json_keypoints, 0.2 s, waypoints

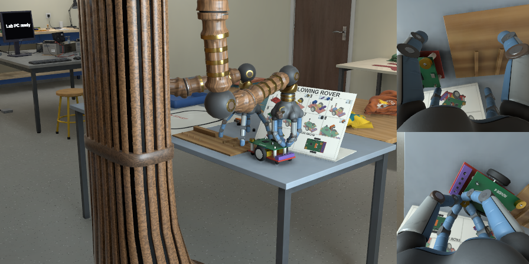R 531 -190 858, 0 0 -100, 34 94 0, 17, tips 0 -14 175, 16 -8 176, 2 22 177, -16 0 177. L 509 27 845, 0 0 -100, -62 78 0, 195, tips 0 110 178, 110 0 178, 0 -110 179, -110 0 178. Base. Camera -1030 -1512 1467, 61 74 -27, 77 -64 -1
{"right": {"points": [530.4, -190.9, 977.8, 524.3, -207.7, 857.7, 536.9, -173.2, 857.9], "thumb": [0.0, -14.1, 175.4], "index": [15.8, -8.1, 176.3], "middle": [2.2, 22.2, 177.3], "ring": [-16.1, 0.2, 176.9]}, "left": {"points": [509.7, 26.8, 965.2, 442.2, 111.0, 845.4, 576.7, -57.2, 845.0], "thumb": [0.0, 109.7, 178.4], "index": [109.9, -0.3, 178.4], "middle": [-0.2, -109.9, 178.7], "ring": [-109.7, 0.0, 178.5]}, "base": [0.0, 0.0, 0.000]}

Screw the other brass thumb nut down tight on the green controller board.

{"right": {"points": [530.9, -189.4, 978.0, 523.8, -197.7, 858.0, 537.9, -181.0, 858.0], "thumb": [0.0, 0.5, 166.5], "index": [-8.2, 10.4, 160.3], "middle": [-2.5, -6.4, 159.3], "ring": [10.9, -3.2, 158.4]}, "left": {"points": [509.7, 26.9, 965.2, 442.3, 111.0, 845.4, 576.7, -57.0, 845.0], "thumb": [0.0, 110.2, 178.8], "index": [109.4, -0.3, 178.4], "middle": [-0.2, -109.4, 178.7], "ring": [-109.2, 0.0, 178.5]}}
